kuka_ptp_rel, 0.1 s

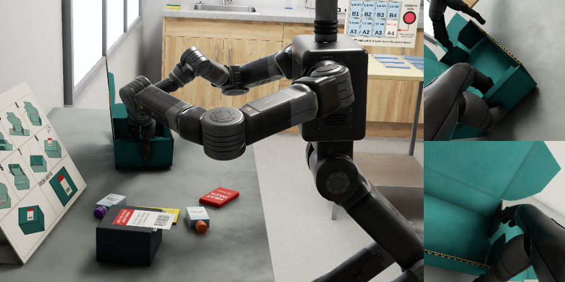R joints 59 43 -53 121 38 -83 64, 503 -131 925, 11 19 -98, 99 0 11, 96, tips 15 -15 121, 21 109 123, 4 109 123, -13 110 120, -28 107 100. L joints 78 38 -73 89 103 -68 -48, 498 89 894, 3 -2 -100, 3 100 -2, 3, tips 19 -32 124, 24 -51 124, 7 -49 122, -10 -44 55, -22 -42 51. Torso joints 252. Base. Camera 332 1827 1490, -1 -95 -30, -100 -1 4

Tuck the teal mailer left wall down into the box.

L: PTP_REL {A1 -0.30, A2 -0.14, A3 -0.08, A4 -0.22, A5 -0.17, A6 0.23, A7 -0.23}
L: GRIP(0.0)
L: SET_thumb({thumb_x -1.1, thumb_y 3.5, thumb_z 2.5})
L: SET_index({index_x 0.5, index_y -2.1, index_z 1.0})
L: SET_middle({middle_x 0.3, middle_y -1.5, middle_z 1.0})
